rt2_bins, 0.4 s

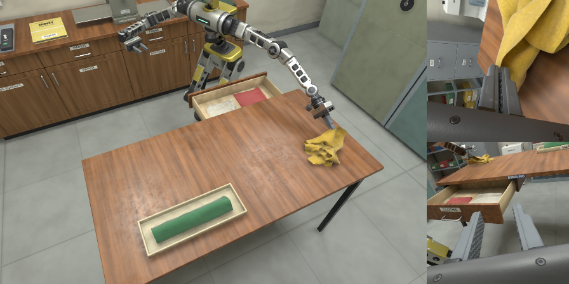R 443 -202 943, 0 100 -9, 100 0 0, 37. L 203 957 886, 29 84 -47, -15 -44 -88, 2. Base. Camera 1278 1130 1845, -48 -43 -76, -67 74 1

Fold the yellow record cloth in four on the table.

0 128 128 159 128 128 128 169 128 128 158 128 128 128 255 128 128 128
